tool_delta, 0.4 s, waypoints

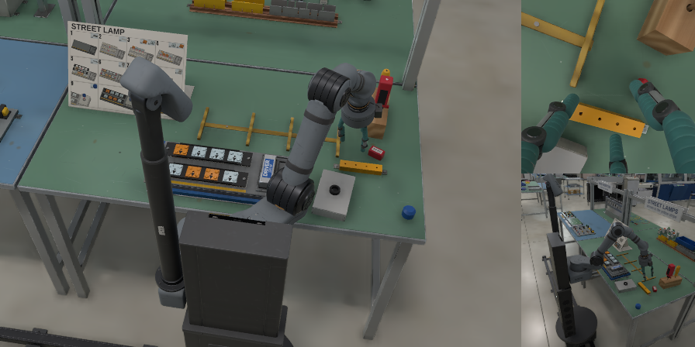R 358 1343 1312, 15 96 22, 55 -27 79, 71. Base. Camera 1453, 3 76 65, 100 -3 0

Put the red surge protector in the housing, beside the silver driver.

R449567533489500498500 B500500500
